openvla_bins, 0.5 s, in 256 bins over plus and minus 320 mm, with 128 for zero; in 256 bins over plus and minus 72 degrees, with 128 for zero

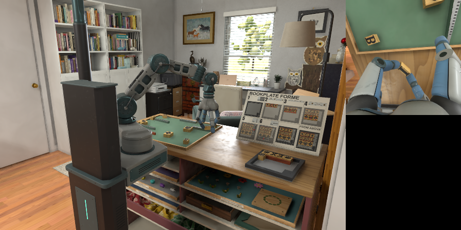R 195 60 1333, 1 97 23, 99 -3 10, 30, tips 0 -25 158, 106 0 151, 0 24 157, -104 0 152. Base. Camera 500, -1 -97 -26

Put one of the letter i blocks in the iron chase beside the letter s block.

169 141 80 128 94 119 24 128 128 128 128 128 128 128 128 128 128 128 128 128 128 128
